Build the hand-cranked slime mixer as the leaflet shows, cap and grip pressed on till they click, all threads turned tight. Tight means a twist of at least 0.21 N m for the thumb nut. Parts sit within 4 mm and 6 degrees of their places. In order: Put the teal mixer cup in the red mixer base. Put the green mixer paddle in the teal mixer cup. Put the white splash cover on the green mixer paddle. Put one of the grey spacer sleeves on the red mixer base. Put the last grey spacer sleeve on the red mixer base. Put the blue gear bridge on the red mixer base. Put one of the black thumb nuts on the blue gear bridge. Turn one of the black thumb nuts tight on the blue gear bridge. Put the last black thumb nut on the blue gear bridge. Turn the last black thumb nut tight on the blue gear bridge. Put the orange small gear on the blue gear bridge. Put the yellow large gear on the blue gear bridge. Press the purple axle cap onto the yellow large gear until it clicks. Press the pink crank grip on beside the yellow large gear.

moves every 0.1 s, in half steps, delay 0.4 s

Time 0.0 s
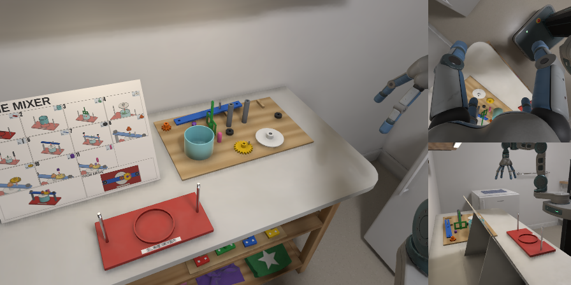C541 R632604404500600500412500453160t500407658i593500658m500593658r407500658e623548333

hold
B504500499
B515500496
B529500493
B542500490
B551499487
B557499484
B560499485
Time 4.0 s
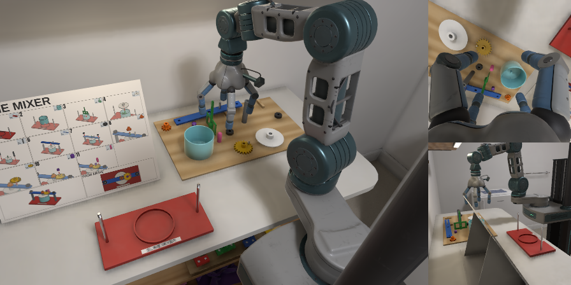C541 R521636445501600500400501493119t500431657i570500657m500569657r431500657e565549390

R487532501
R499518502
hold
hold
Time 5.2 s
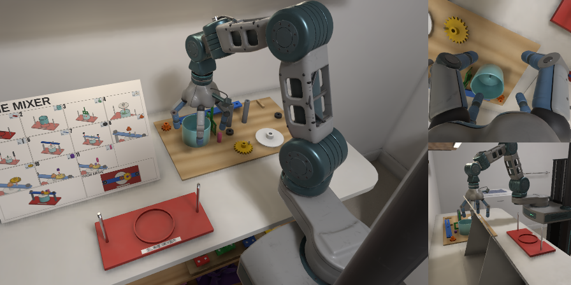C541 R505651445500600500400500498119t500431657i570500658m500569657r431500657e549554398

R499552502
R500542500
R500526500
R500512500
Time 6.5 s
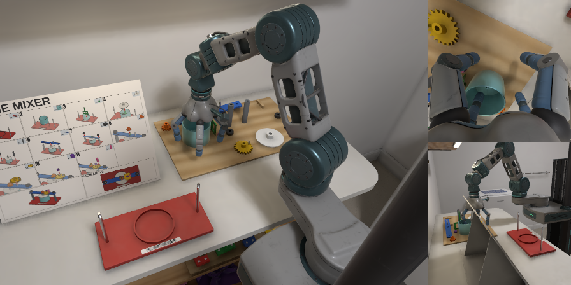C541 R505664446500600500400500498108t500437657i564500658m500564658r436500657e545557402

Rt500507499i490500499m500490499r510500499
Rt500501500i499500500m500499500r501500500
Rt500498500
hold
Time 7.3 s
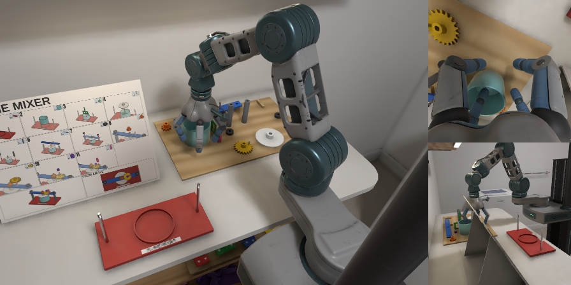C541 R505664446500600500400500498081t500450657i550500657m500550657r450500657e545557402

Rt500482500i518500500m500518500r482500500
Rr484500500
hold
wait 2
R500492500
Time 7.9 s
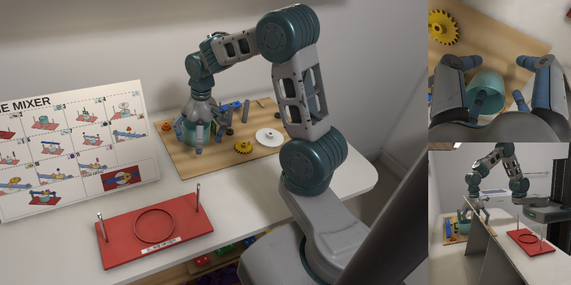C541 R505664446500600500400500498104t500437658i561500658m500561658r440500657e545557402

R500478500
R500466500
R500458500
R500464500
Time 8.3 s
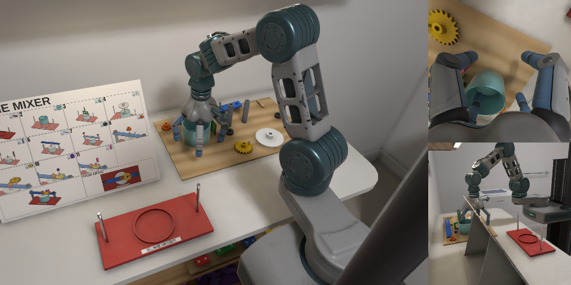C541 R505664446500600500400500498120t500430657i569500658m500569658r431500657e545557402

R500476500
R500490500
hold
hold
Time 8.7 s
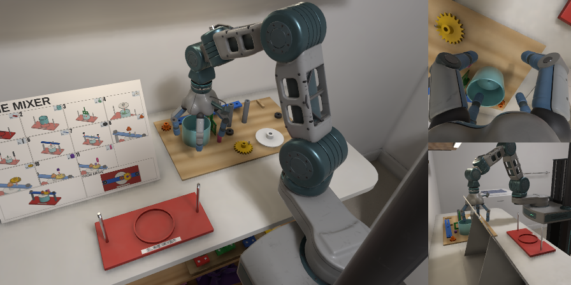C541 R505656446500600500400500498120t500430657i569500658m500569658r431500657e547555400

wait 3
R497494519500514500500
R494486539500530500500
R492484557500544500500
R488488562500548500500
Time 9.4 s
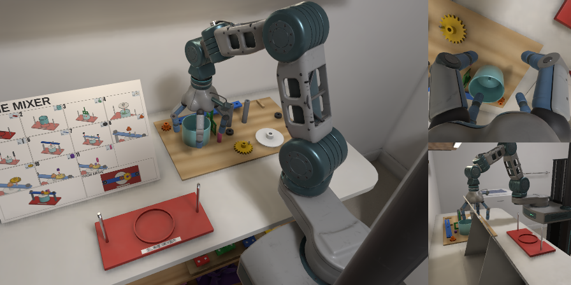C541 R505654446500600500400500498120t500430657i569500658m500569658r431500657e548555399

R492502549500538500500
R494518532500524500500
R498516513
R499508504
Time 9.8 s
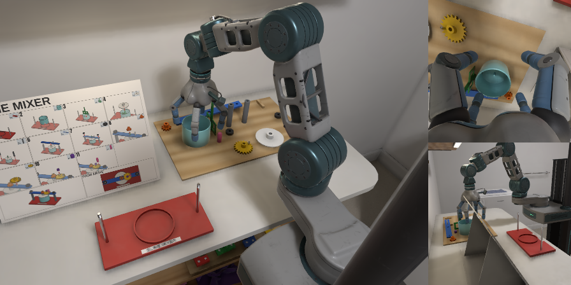C541 R504652453500600500401500517120t500430657i569500658m500569658r431500657e546557403

hold
R500502500
hold
hold
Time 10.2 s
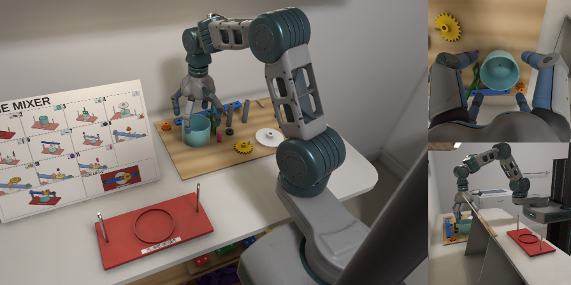C541 R502654460500600500407500536120t500430657i569500658m500569658r431500657e543560408

hold
R500514500
R500528500
R500536500
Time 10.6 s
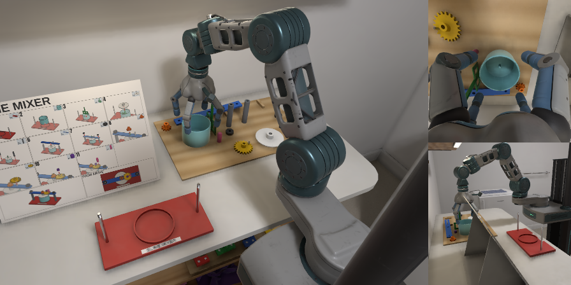C541 R502654460500600500407500536120t500430657i569500658m500569658r431500657e543560408

R500536500
R501530498
R500520500
R500508500
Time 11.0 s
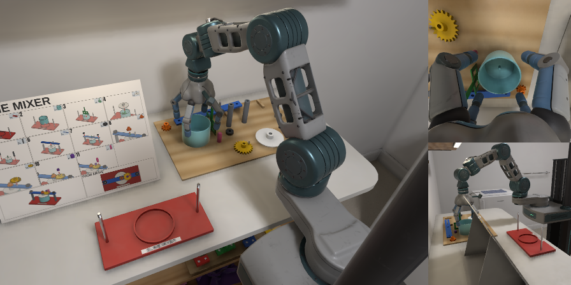C541 R502658460500600500407500536120t500430657i569500658m500569658r431500657e542561409

hold
hold
Rt500507500i494500500m500494500r506500500
Rt500513500i488500500m500488500r512500500
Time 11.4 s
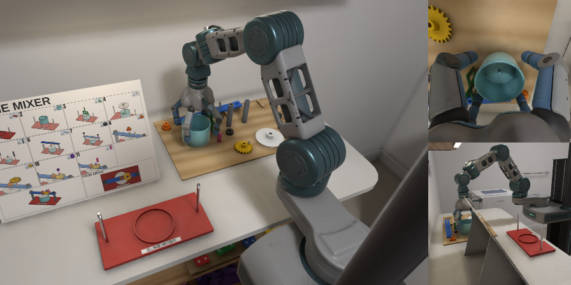C541 R502664460500600500407500536120t500430657i569500658m500569658r431500657e541563410

Rt500512500m500488500r512500500
Rt500511500i488500500m500488500r512500500
Rt500505500i495500500m500495500r505500500
Rt500500501i495500500m500500499r505500500
Rt500505499i493500499m500492499r507500499
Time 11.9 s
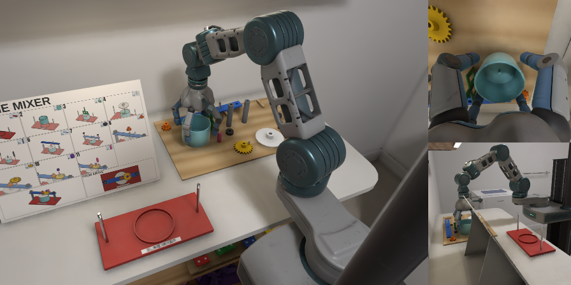C541 R502664460500600500407500536108t500437657i564500658m500564658r436500657e541563410

Rt500514498i480500497m500478497r520500497
Rt500522495i468500492m500467492r532500492
R500500500i468500492m500467492r532500492
Rt500518496i472500493m500471493r528500493
Rt500516497i476500495m500475495r525500495
Rt500514498i478500496m500477496r522500496
Rt500513498i480500496m500479496r521500496
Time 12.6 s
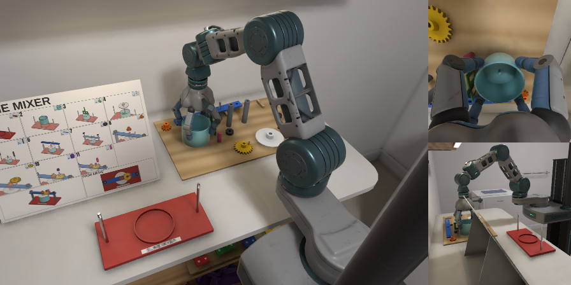C541 R502664460500600500407500536089t500447657i554500657m500555657r446500657e541563410

Ri481500496m500480496r520500496
Rt500512498i481500497m500480497r519500497
R501488498i482500497m500481497
R499468497
R496448481
R488434456m500480497
R479436429
R474448411
R474464401
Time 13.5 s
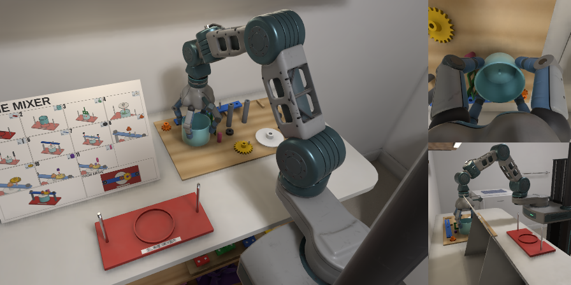C541 R502661460500600500407500536090t500446657i554500657m500555657r446500657e541562409

R472476396
R472484393
R470490392
R472494393
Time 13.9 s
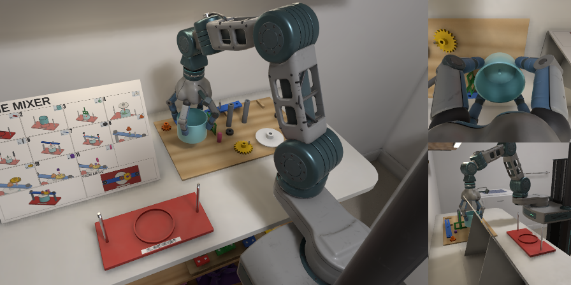C541 R499649447500600501407500536090t500446657i554500657m500555657r446500657e544555398

R472496393497500501500
R472498393
R472502393
R470508392
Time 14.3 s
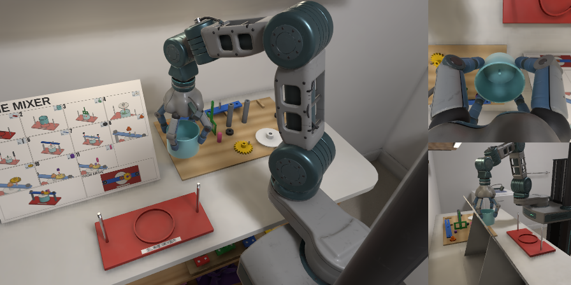C541 R493645425500600501407500536090t500446657i554500657m500555657r446500657e546551385

R472512393
R472518396
R474526401
R478536416
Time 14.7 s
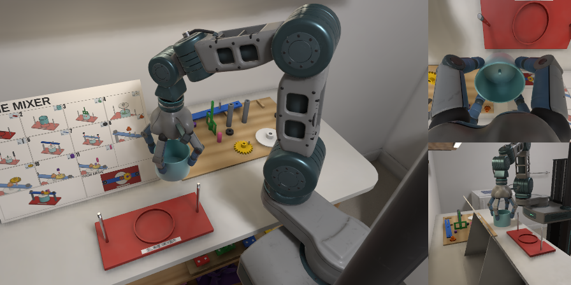C541 R487645402499600500407499536090t500446657i554500657m500555657r446500657e547549375

R486544438
R491542463
R497534483
R501522496
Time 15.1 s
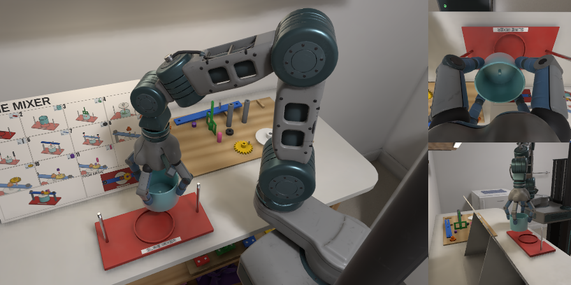C541 R481649380500600500407500536090t500446657i554500657m500555657r446500657e543549368

hold
hold
hold
hold
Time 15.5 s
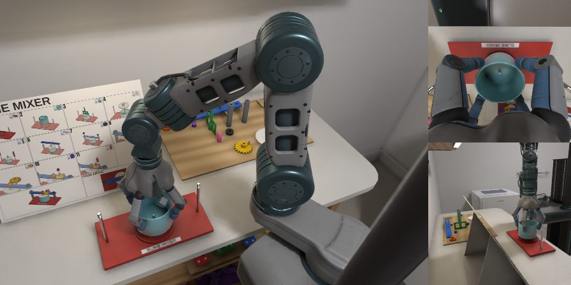C541 R478657371500600500407500536090t500446657i554500657m500555657r446500657e536549365

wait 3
R498502499
R497504498
R497508498502500501500
R499508497
R501510498
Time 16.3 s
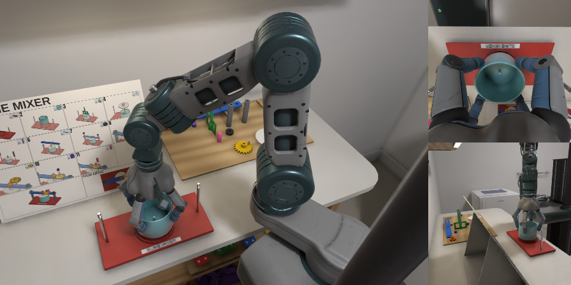C541 R478658371500600499407500536090t500446657i554500657m500555657r446500657e536549366

R502510501
R502510501
R502508501
R500508500
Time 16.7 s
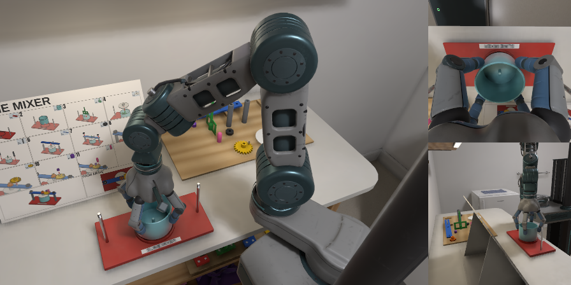C541 R478660370499600500407499536090t500446657i554500657m500555657r446500657e535550365

R500510500
R500500500
hold
hold
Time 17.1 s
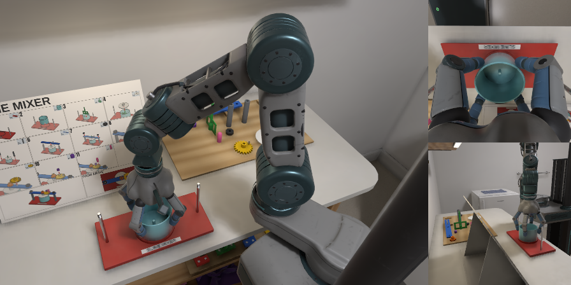C541 R478662371499600500407499536090t500446657i554500657m500555657r446500657e533550365

hold
hold
hold
Rt500510499i484500498m499483498r516500498
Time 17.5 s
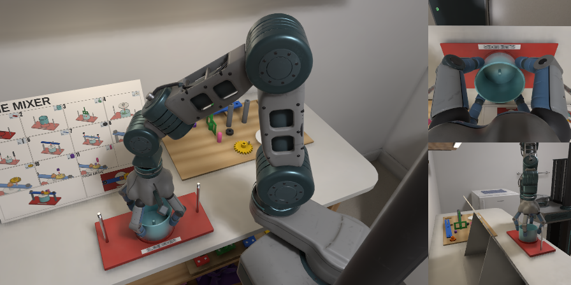C541 R478662371499600500407499536090t500446657i554500657m500555657r446500657e533550365

Rt500504499i493500499m500493499r507500499
Rt500499500i501500500m500501500r499500500
Rt500497500i503500500m500503500r497500500
Rt500496500i504500500m500504500r496500500
Rt500490500i509500500m500509500r491500500
Rt500492500m500507500
Ri505500500r495500500
Rm500501500
Rt500500501
hold
R500490500
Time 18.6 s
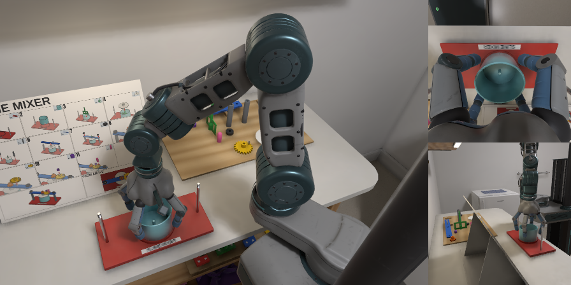C541 R478662371499600500407499536108t500436657i563500658m500563658r437500657e533550365

R500478500
R500464500
R501454503t500503500i496500500m500496500r504500500
R506442516t500511500i488500500m500488500r512500500
R513436535t500511500i488500500m500488500r512500500
